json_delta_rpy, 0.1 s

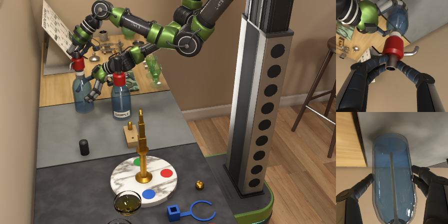R 668 -102 76, 74 32 -59, -39 92 0, 76, tips 0 -46 145, 12 48 147, -12 47 147. L 670 -96 277, 28 -48 -83, 79 61 -8, 15, tips 0 17 144, 12 -16 146, -12 -16 147. Base. Camera 653 1363 951, -20 -80 -57, -97 24 0

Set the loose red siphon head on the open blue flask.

{"right": {"grip": 0.48}, "left": {"position": {"x": 0.4, "y": -0.2, "z": -7.8}, "grip": 0.00}}
